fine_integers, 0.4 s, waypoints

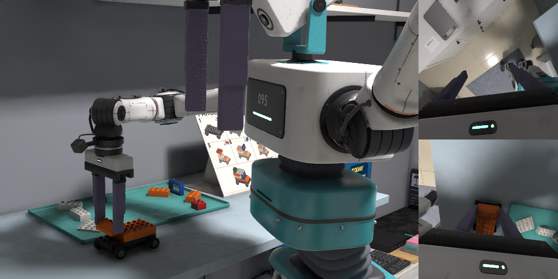R 422 -239 75, 0 0 -100, 48 -88 0, 62. L 372 427 428, 0 0 -100, 0 -100 0, 128. Base. Camera 537 1010 507, -26 -95 -18, -96 27 2
42185,-23936,7475,30390,7761,-8,6241,37201,42706,42808,31407,27,22,12800,0,0,0

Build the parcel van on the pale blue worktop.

42040,-24032,5660,30433,7775,-73,5242,37209,42689,42815,31410,27,20,12800,-2,-1,0
